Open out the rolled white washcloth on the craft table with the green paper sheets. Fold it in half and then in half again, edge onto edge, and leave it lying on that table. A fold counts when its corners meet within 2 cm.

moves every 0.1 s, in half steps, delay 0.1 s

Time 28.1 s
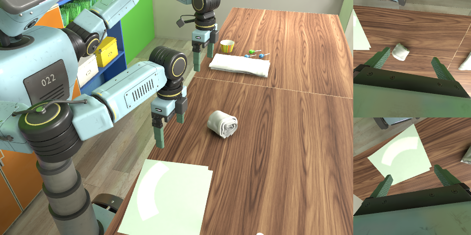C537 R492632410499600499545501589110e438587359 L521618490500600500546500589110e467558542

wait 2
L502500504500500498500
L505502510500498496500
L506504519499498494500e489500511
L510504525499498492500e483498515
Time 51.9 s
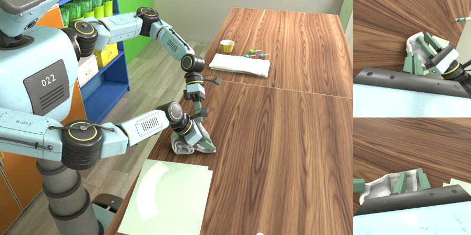C537 R526674443566574513524495403028e439617383 L517662463510573433476436427002e466601555

hold
hold
hold
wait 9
R490486499502506500500 L503490508504496498500
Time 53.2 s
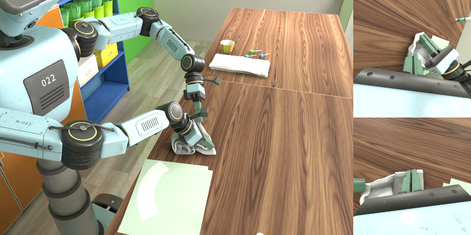C537 R526674443566574513524495403003e439617383 L517662463510573433476436427002e466601555

R480470498504514502500 L504480520510492495500
R470454497508520503500 L505470531517488491500
R464444497510524503500 L507464537521486490500
R462440495510526505500 L509462539523484490500
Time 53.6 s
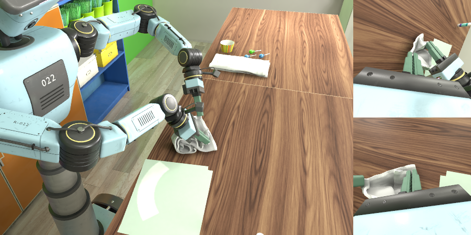C537 R521667443566574508513499401003e440615379 L518658468518579441478444420002e463598557

R462440497510526505500 L509460539521484490500
R462440497508524505500 L509458539521484490500
R462440497507522507500 L507458539521484490500
R462440497507520507500e506466495 L503456538519488494500
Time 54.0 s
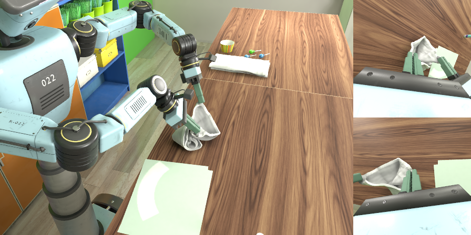C537 R513653441564576501495506400003e440611375 L520649477530585457485460410002e460595559

R464438499505518508500e506462499 L499452538516492499500
R464432501505514512500e506464503 L493444540514494503500
R462428503505512516500 L488436541511496507500
R462428503502506518500 L482432541507500513500
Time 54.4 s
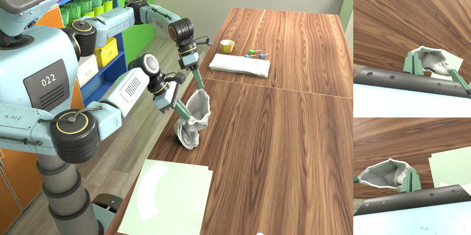C537 R505639441558581497482510402003e441603374 L519637485533589469490470405002e456592561

R462428503502502520500 L480430540505504516500
R464428503502502520500 L479430538504506518500
R465428505502502520500e501436508 L477428538502504518500e502498500
R461430505502500522500e497420506 L473432540502504518500
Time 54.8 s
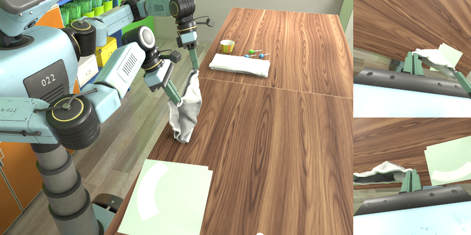C537 R497625441547588497479508403003e442595376 L514624493522593471491472404002e454590563

R455432506502500524500e493418507 L469436539503504516500
R449444512502500528500e489426511 L459446539503504516500
R443458513503500532500e489436515 L451458536503504512500
R438472517503500534500e489448515 L445472533501502510500
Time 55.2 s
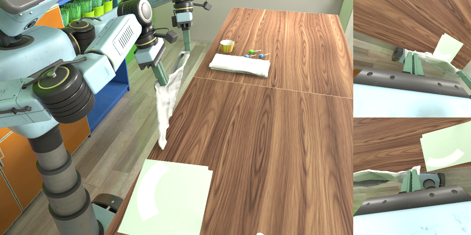C537 R488611443530595498478505403003e441577377 L507610501510595471491472404002e453589563

R436486519503500536500e491460515 L441484527
R436496519503500536500e493472515 L440494525502500504500
R440498517503500534500e495482514 L440498523502502504500
R451500514502502528500e495486512 L450500518
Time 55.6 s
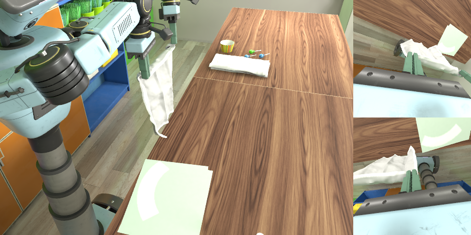C537 R472607446501600500477500403003e439568381 L493606508505596472491473404002e443588567

R461500511502502520500e496484506 L465500513500500504500
R479500506501500512500e497490506 L481500506
hold
hold
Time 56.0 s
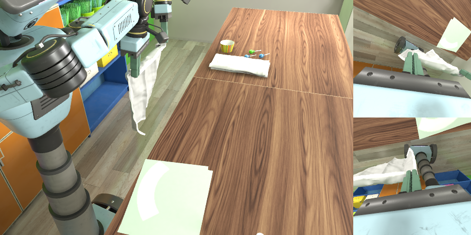C537 R465607448488599501477498403003e438565382 L486606510503596472491472404002e436588570

hold
hold
R500500500
hold
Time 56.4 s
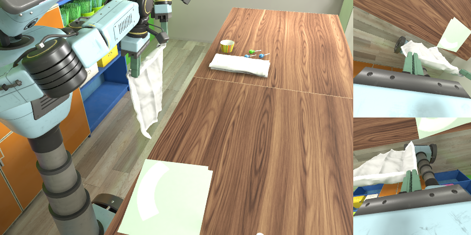C537 R466607448488599500477498403003e438565382 L486606510502596472491472404002e436588569

hold
hold
hold
hold
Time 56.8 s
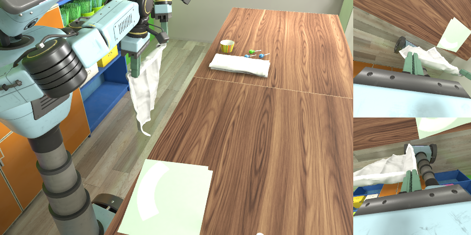C537 R466607448488599501477498403003e438565382 L486606510502596472491472404002e436588569

hold
hold
hold
hold
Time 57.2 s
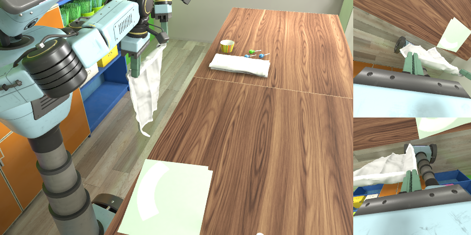C537 R466607448488599501477498403003e438565382 L486606510502596472491472404002e436588569

hold
hold
hold
hold
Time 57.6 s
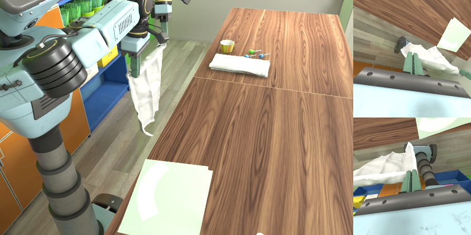C537 R466607448488599501477498403003e438565382 L486606510502596472491472404002e436588569

hold
hold
hold
hold
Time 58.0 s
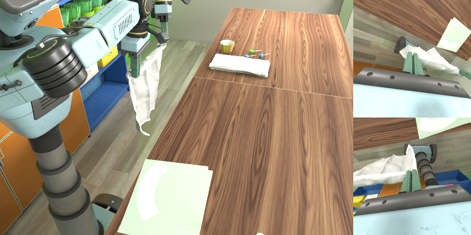C537 R466607448488599501477498403003e438565382 L486606510502596472491472404002e436588569

hold
hold
hold
hold
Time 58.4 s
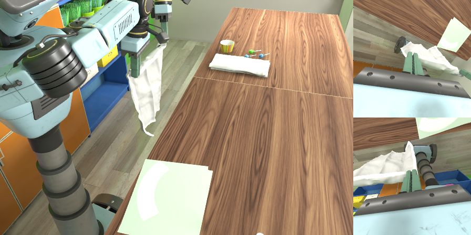C537 R466607448488599501477498403003e438565382 L486606510502596472491472404002e436588569

hold
hold
hold
hold
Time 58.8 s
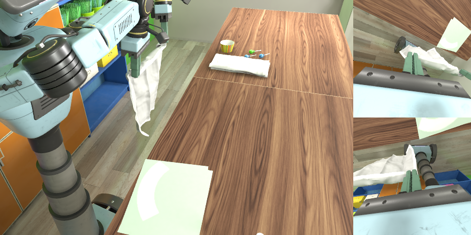C537 R466607448488599501477498403003e438565382 L486606510502596472491472404002e436588569

hold
hold
hold
hold
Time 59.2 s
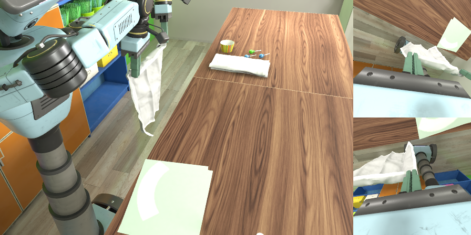C537 R466607448488599501477498403003e438565382 L486606510502596472491472404002e436588569

hold
hold
hold
hold
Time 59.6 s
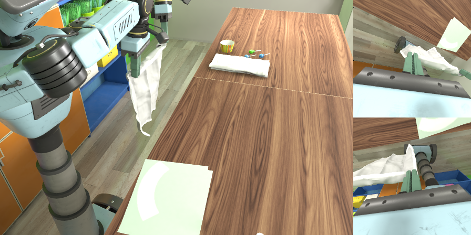C537 R466607448488599501477498403003e438565382 L486606510502596472491472404002e436588569

hold
hold
hold
hold
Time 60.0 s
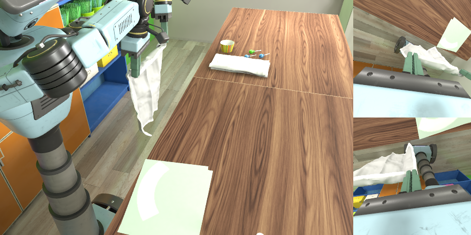C537 R466607448488599501477498403003e438565382 L486606510502596472491472404002e436588569

hold
hold
hold
hold
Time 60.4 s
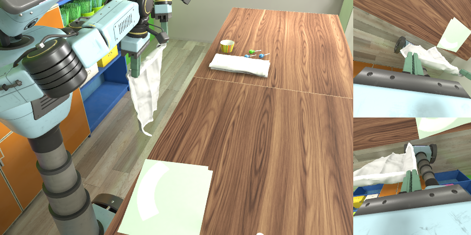C537 R466607448488599501477498403003e438565382 L486606510502596472491472404002e436588569

hold
R498520502e498498496 L498520502502500500500
R498542502e499500492 L498542504502502502500
R498564504500502502500e505516492 L497564506502502504500
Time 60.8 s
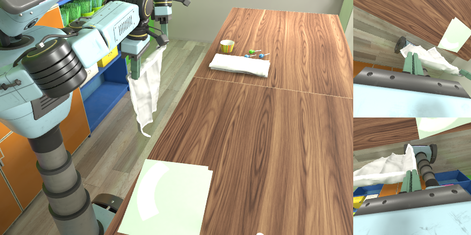C537 R465610449488599500477498403003e438565382 L486609511502596472491473404002e435588570

R500580504 L497580506501502506500
R504588502 L500588504501502506500
R508590499500500498500 L506590501e492506501
R523582494499500488500e509544489 L525582494502500496500
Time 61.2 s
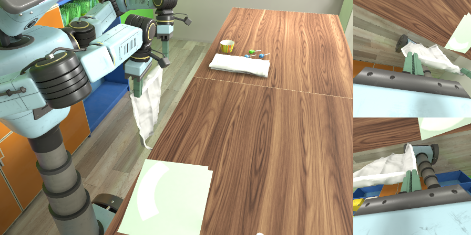C537 R465625449487599500476497403003e440571381 L486624511498596473491472404002e430588571

R541574487498500476500 L541572489505498490500
R556558481497500470500 L554558485505496486500
R562544477497500466500 L562544479506496482500
R564534479497500464500 L564536479506496480500
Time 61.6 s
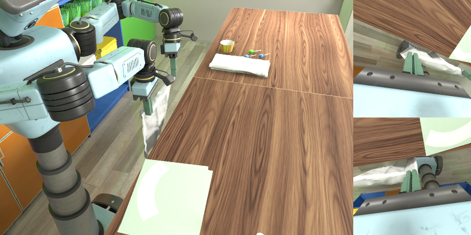C537 R475642446505600499476501403003e441578379 L495641509505597475491476403002e434589570

R564530477497500462500 L564534479506496480500
R564530477497500462500 L564532479506496480500
R564532477497500464500 L564530477506496480500
R566532478497500464500 L566532478504496480500
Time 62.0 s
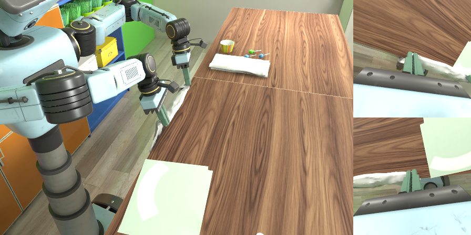C537 R489649442533594498478506403003e441579376 L509648504519596480490482402002e444590567

R568532478497502464500 L566532478504498480500
R568530478497502466500 L568532478504498482500
R568530476497500468500 L568530478504498482500
R568530476497500468500 L568530478503498484500
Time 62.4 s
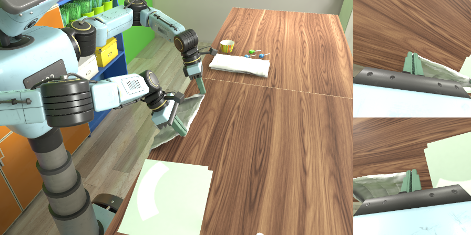C537 R504656437556583496479509403003e442582377 L525656499532593483490485402002e455593562

R568528476499500470500e504546500 L566528478501500486500
R568528476499500470500e504552502 L566528478501500486500
R568528476497500470500 L566528478501500486500
R568528478497500470500e499562510 L568528478501500486500
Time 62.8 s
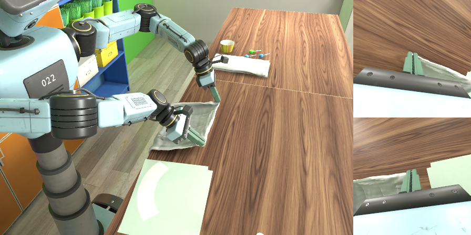C537 R519663433574567496483513402003e442591377 L539662495542589484489488401002e464597556

R568528476498502472500e495570510 L568528478501500486500
R568530476498502472500 L566528478499500486500
R566528478498500472500 L564528477499500486500e533518463
R554520481498500478500 L554522483501500488500e529510466
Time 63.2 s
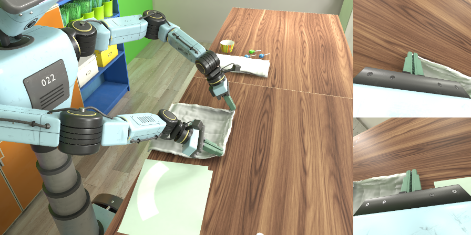C537 R534669428586550494485515402003e442605381 L554668490551585484488489401002e473602548

R538514483499500484500 L539514487501500492500
R519506490e497514516 L519506494500500496500
Re501500508 L504502498
hold
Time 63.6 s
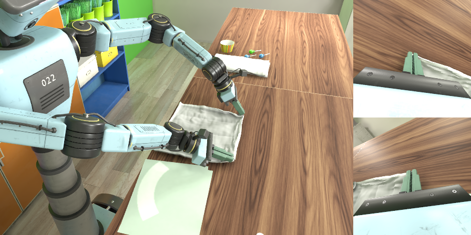C537 R541672426591541495487516402003e440613386 L562671488555582485487490401002e478604542

L500500500
hold
R500500500500500498500
R500498500500500498527 L502498500500500500528
R500496500 L504494500
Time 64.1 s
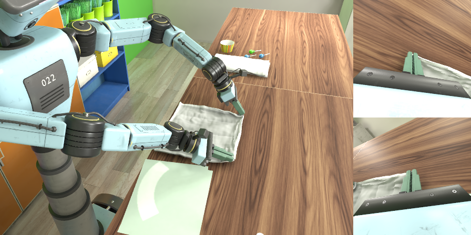C537 R541671426591541495487516402003e440613386 L561671488555582485487490401002e478604542

R502492502 L504490498
R500490502 L502488498500498500500
R498488502498498502500 L500488500500496502500
R498486500498496504500 L498488502500496502500
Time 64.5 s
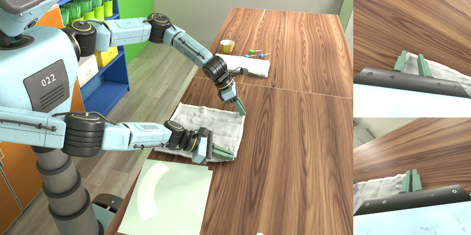C537 R541670426591541494487516402012e441612386 L562669488555582485488490401030e478603542

R496476502496492506500 L494478501498492502500
R492460503491486509500 L490460503496486506500
R483452507487480513500e505444460 L481452506495480508500
R475458510485476517500e500446456 L471458510493476509500
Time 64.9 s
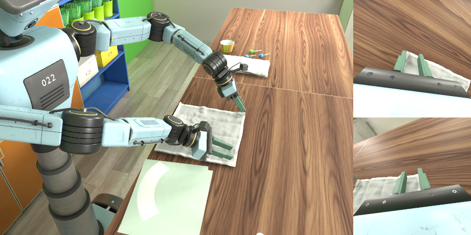C537 R540665426589545498493511401030e442605382 L561664488554583487495488401030e477602543

R467468515485474517500e503444470 L463468509493474511500
R462480517483474517500e498448474 L459480511493472511500
R458490519482474519500e496462476 L455488512493472511500e493496507
R454494518484472519500e496464480 L453492512493474511500e485494517
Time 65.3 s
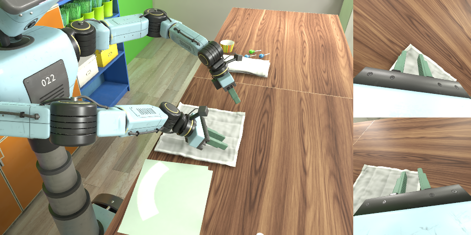C537 R533657429583556508511498401030e442593374 L553657490549587492515483403030e475599546

R452496520484472519500e495466484 L451498512493474511500
R452496518482474519500e495474486 L453496514493474511500
R454496520482474519500 L453498512493474511500
R454498520482474519500 L451498512493472511500
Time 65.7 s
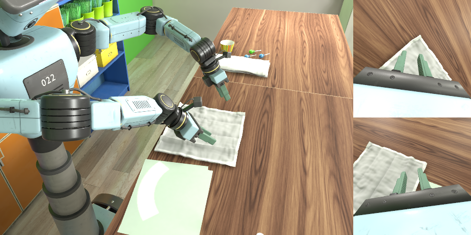C537 R523656433572568516532489406030e441587370 L543656492542591497536480409030e471598550

R454498520483474517500 L451500512493474511500
R452502522483472517500 L451500514493474511500
R452504520482472519500 L449502514493474511500
R450504522482474519500 L449506514493474511500
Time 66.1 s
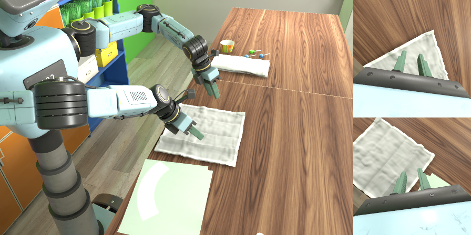C537 R513656437558579519552482417030e440580371 L532655495535594500555479419030e467597554

R450506522482474519500 L447508513493474511500
R450510522482474519500 L447508513493472511500
R448510520484474519500 L449510514493472513500
R448510520484474519500 L449512512491474513500
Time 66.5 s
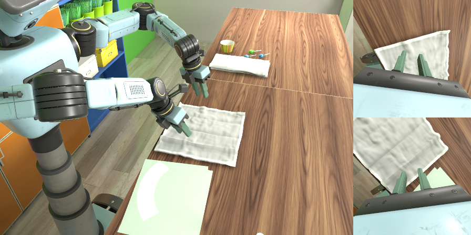C537 R501658441543588518570480431030e440577374 L520657498527596501572481433030e462595557

R450512520482472519500e504500524 L447512513491474511500
R450514522482472519500 L447510513493474511500
R450512522483474517500 L447510513493474511500
R450512522483474517500 L447512513493474511500
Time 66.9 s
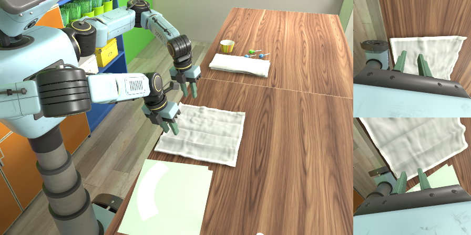C537 R490660445527595513585483450030e441577378 L508659500518598499585484451030e457594561

R454512518485476517500 L451512514493476511500
R461510515487480515500e505522516 L459508511495480510500
R473506510491486509500e505526508 L473506506497486506500
hold
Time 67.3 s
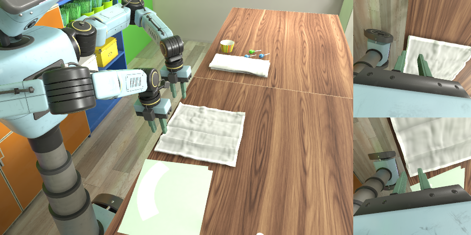C537 R480662449514599505594489468030e442580383 L498661503511599497594489468030e451592564

R498500502 L498500502
hold
R500500500 L500500500
R500508496498500502500 L502508500
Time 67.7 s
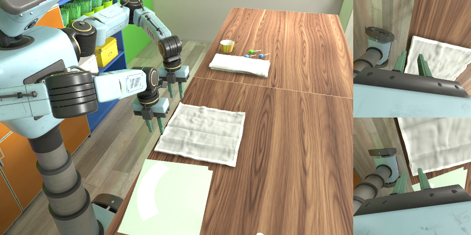C537 R478663450512599504595489471030e442581383 L496662503510599497595490470030e450591565

R501520490496502502500 L506518504
R499532486496502502500 L509530507
R500538482494502501500e504534496 L509538507500502500500
R502538482494502501500e503542490 L509536507
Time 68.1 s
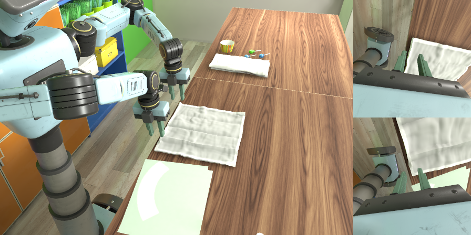C537 R478665449511599502595490470030e442583384 L497664504510599497595490470030e450592564

R501530488e503538492 L506530504
R501524494e502530496 L504524502
R500522498e502526498 L500522502
R500522498e500524500 L500522500e502506500
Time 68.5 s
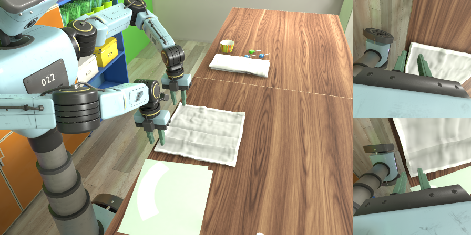C537 R479673446511599499595490470030e443592382 L499671505510599497595490469030e452592563

R500520500 L500520498e504506496
R500514500 L500514500e504502498
R498508500 Le500500500
hold
